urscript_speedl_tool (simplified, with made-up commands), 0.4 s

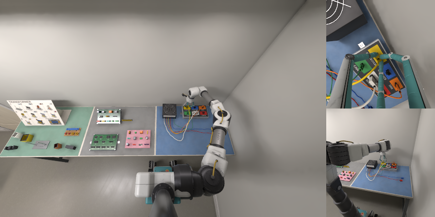R 260 1117 668, 0 99 12, 86 -6 50, 12, tips 0 -17 199, 3 2 195, -13 10 199. Base. Camera 1200, 0 87 49, 100 0 0

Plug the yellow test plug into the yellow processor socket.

speedl(in_tool([0.004, 0.000, -0.002, 0.00, 0.00, 0.00]), a=5)
rq_move(255)
set_thumb([0.000, -0.021, 0.006])
set_index([0.004, 0.004, 0.002])
set_middle([-0.025, 0.018, 0.011])
set_base([0.000, 0.000, 0.000])
